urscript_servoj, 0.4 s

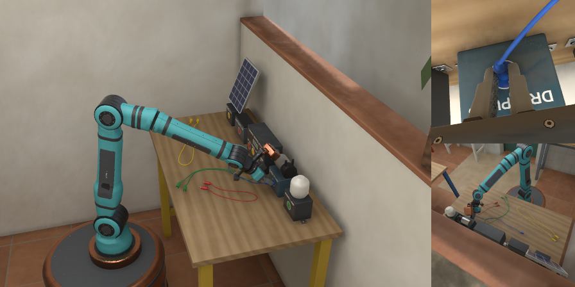R joints 31 3 110 35 29 -49, 731 -327 54, 70 -9 -71, 12 99 0, 13. Camera -125 -1747 1248, 33 79 -52, 92 -39 0
servoj([0.5378, 0.0499, 1.9239, 0.6135, 0.5120, -0.8560])
rq_move(224)

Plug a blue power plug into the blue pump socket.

servoj([0.5392, 0.0474, 1.9292, 0.6272, 0.5049, -0.8708])
rq_move(182)
